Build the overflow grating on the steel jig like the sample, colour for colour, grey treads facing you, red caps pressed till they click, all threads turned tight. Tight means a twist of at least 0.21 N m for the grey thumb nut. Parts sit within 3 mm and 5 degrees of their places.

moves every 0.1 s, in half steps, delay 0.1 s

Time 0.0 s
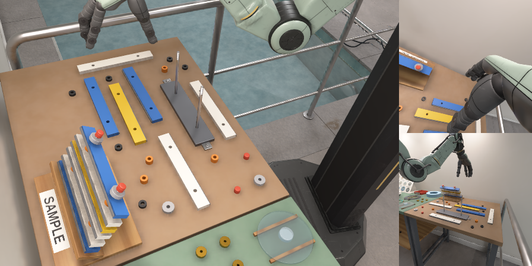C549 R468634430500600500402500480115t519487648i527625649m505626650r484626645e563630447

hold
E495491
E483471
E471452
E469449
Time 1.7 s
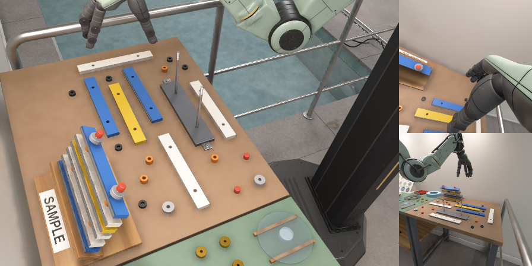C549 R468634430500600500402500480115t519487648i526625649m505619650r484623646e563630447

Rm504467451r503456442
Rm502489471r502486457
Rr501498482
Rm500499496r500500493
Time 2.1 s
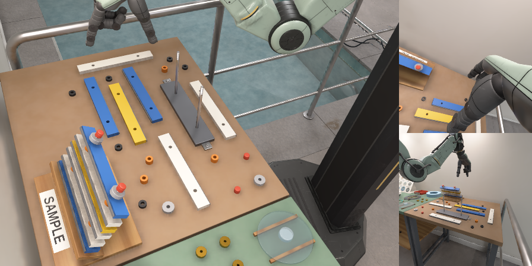C549 R468634430500600500402500480083t519487647i519625648m508553593r486548587e563630447

R498504502t500502501i500492502
R493518507500498500500t500505501i500488502
R485540515500494500500t500508501i500486501
R472566525500490500500t500511501i500488500
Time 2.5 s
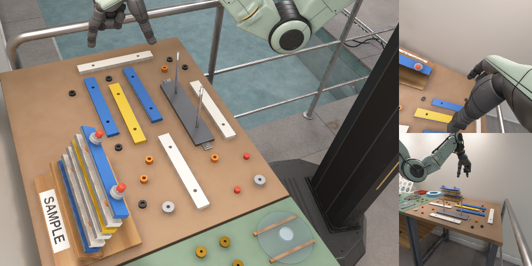C549 R467636430500600500402500480077t520489648i519618650m508552589r486548580e563631448

R463588533500488500500t500510501i500490500
R456600536500488502500t500507499i500490496
R456606538500488502500t499505499i500490490
R458606538500486502500t500507499i502490485
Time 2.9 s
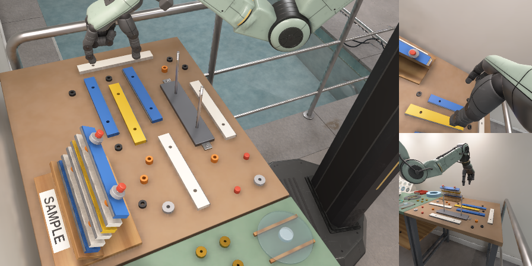C549 R459654437501600500404501471057t520501649i520602649m508552589r486548580e565632452

R458602536500486502500t500508499i502491485
R460594535499488504500t500509494i501497492
R463586531499490504500t501510487i501498496
R470570527500492502500t502511483
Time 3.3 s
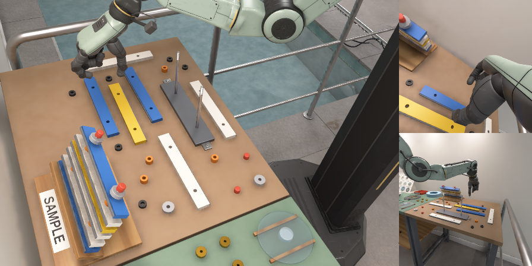C549 R450676445501600500408501461041t520511647i522590632m508552589r486548580e561629457

R478550520502494502500t500505491
R487528512501496504500t501504492
Rt499501501i500498499r500500499
Rt500499501i499500500
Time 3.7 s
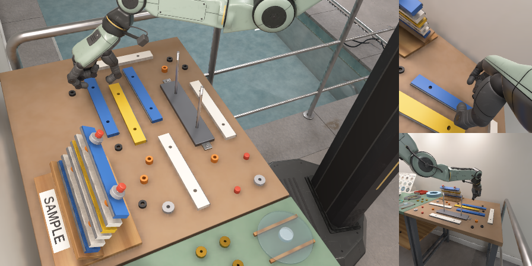C549 R445688449501600500410501457030t521521632i522589630m508552589r486548580e555624459

Rt501502498
Rt500503498i500498500
R500508500t501501496i500501500e498506500
R500522500t500500498i500501500e498520500
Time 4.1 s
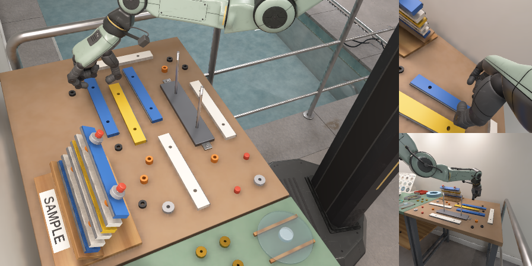C549 R445688449500600500410500457028t522523631i522588630m508552589r486548579e556624459

R500536500i500501500e498534500
R500546500e498540500
R500546500e498538500
R500540500e498536500
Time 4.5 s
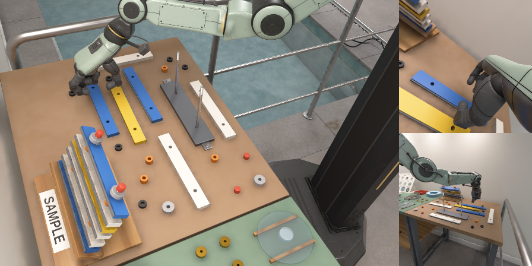C549 R445696449500600500410500457028t522523629i522589630m508552589r486548579e556630459

R500532500e498536500
R500522500e500538500
hold
hold
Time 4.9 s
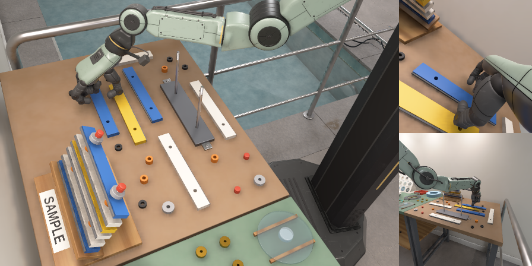C549 R445703449500600500410500457028t522524629i522589630m508552589r486548579e556638459

hold
hold
hold
R500510500
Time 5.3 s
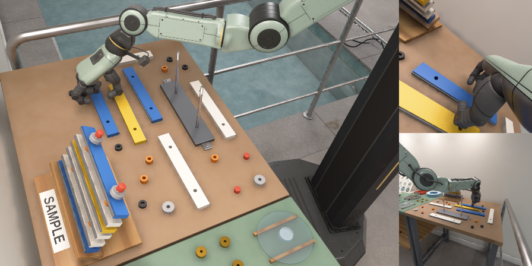C549 R445703449500600500410500457028t522524629i522589630m508552589r486548579e556639459

R498520500
R496522497
R493520496
R487512493
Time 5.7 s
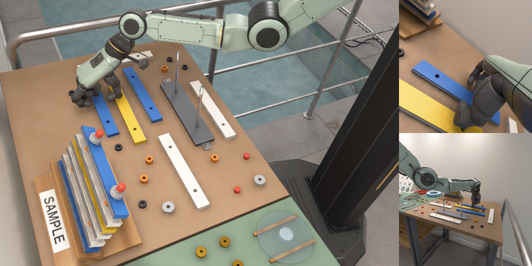C549 R445706449500600500410500457028t522523629i522589630m508552589r486548579e555638459

R484504491500500500500
R484506491
R483506493
R489510496
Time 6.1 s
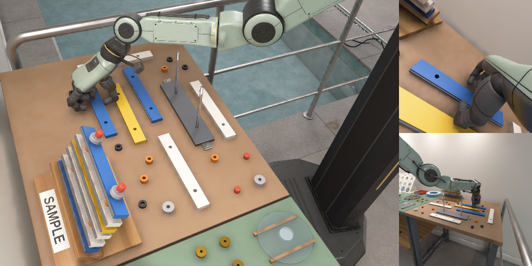C549 R441708447500600500410500457028t522523629i522589630m508552589r486548579e550634459

R496512499t501500500
hold
hold
Rt500501500i500499501
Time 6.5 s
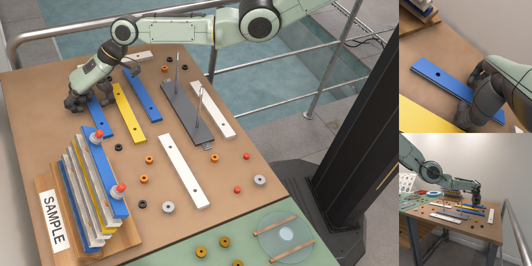C549 R440709447500600500410500457028t522523629i522588629m508552589r486548579e548631459

R500506500t500504500i500496501
Rt500505500
Rt500505500i500496501
Rt500504500i500496501
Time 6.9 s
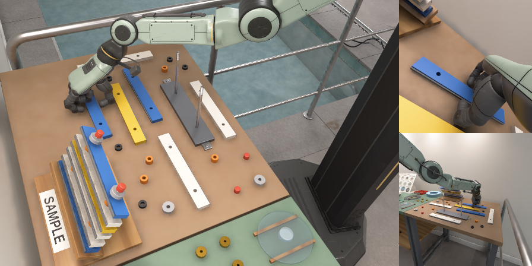C549 R439709446499600500410499457023t522526629i522585630m508552589r486548579e548631458

Ri501496501
Rt500503500i501496501
Rt500498500i500500501
R504506501t500500499i500499499m500500499
Rt500503499i500497499m500500497r500500497
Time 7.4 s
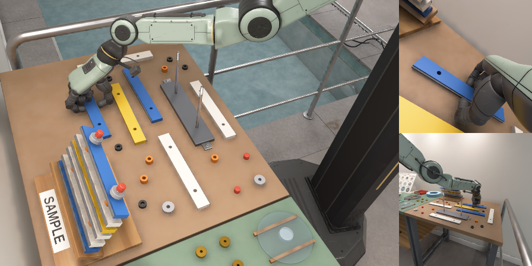C549 R439709446499600500410499457019t522529629i523581630m508552589r486548579e548631459

Rt500505498i500495498m500500496r500500496
Rm500500496
Rt501505499i501494499m500500496r500500497
Rm500500496r500500497
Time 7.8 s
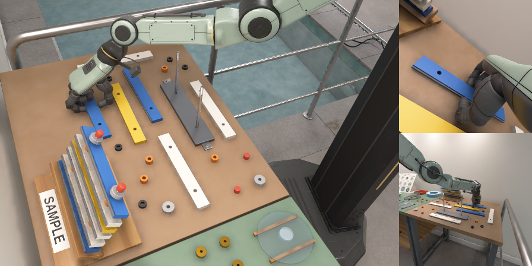C549 R439709446500600500410500457017t522531628i523580629m508552585r486548576e548631458

Rt500504499m500500496r500500497
R502502500m500500496r500501497
R504494501m500500496r500501497
R508484502
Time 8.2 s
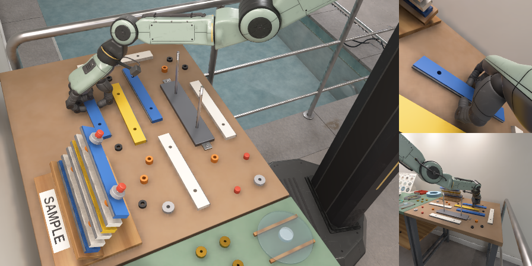C549 R440709447500600500410500457016t523531629i523580630m508552580r486549572e548631459

R516468501m500501497r500501497
R526456501
R536454501
R545452501m500501499r500502499
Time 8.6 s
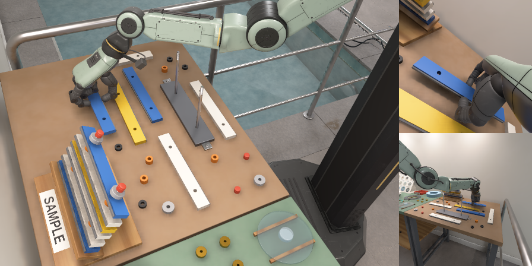C549 R444702447499600500410500457017t523531629i523580630m508553576r486550568e554638458

R549452502
R553452502
R559448502
R567440501
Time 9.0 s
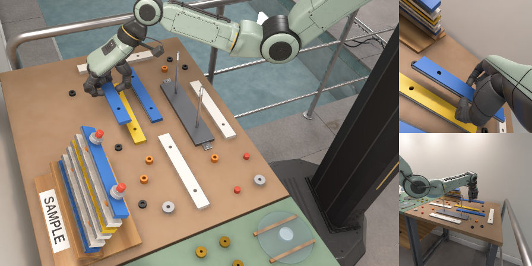C549 R455691447499600500410499457017t523531629i523580630m508554575r486552568e564646458

R575434501
R583430503
R589428502
R593428503
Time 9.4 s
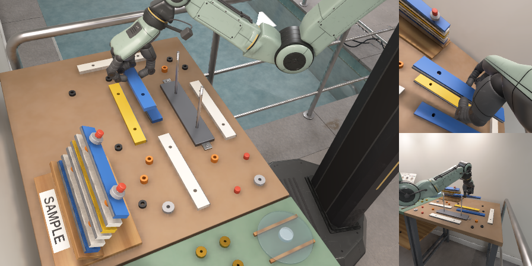C549 R472677448498600500410499457017t523531629i523580630m508554575r486552568e576653458

R600434502
R606444503
R605460505
R591480504
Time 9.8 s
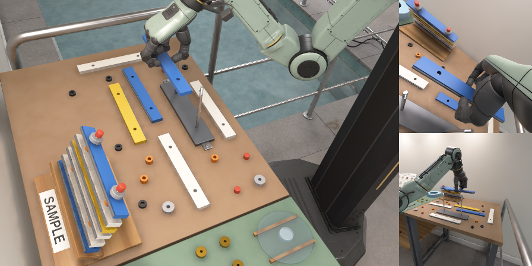C549 R495663448498600500410498457017t523531629i523580630m508554575r486552568e587659458

R569498504
R538506502
R516508499
R504506499
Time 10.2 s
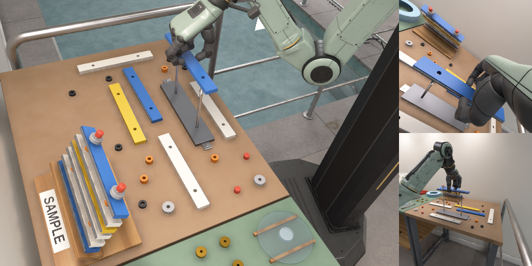C549 R507663449499600500410499457017t523531629i523580630m508554575r486552568e597662457

R500502500
R500500500500500498500
hold
hold
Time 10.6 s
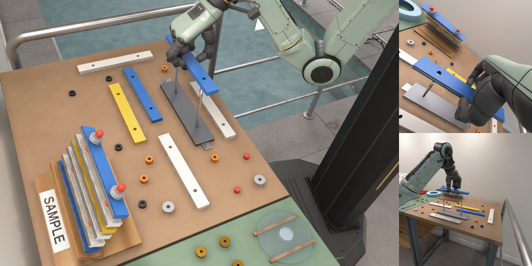C549 R508663449500600500410500457017t523531629i523580630m508554575r486552568e597662457

R500502500
R500506500500502500500
R500508502500504500500
R500510500
R500512500500502500500
